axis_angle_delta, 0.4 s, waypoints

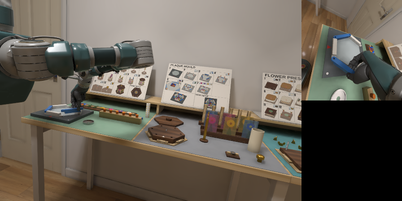R 401 46 63, -3 -10 -99, 33 94 -11, 12, tips 15 31 125, 23 59 125, 6 57 126, -10 43 56, -22 42 51. Base. Camera -257 -688 334, 89 41 -20, 44 -89 10

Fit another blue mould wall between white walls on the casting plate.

position: 0.1 0.3 -0.4; rotation: 0.52 0.24 0.82 2.5; gripper: 0.0; thumb: -0.2 1.0 -0.2; index: 0.0 -0.5 -0.2; middle: 0.0 -0.7 -0.3; ring: 0.0 0.0 0.0; little: 0.0 0.0 0.0
base: 0.0 0.0 0.0
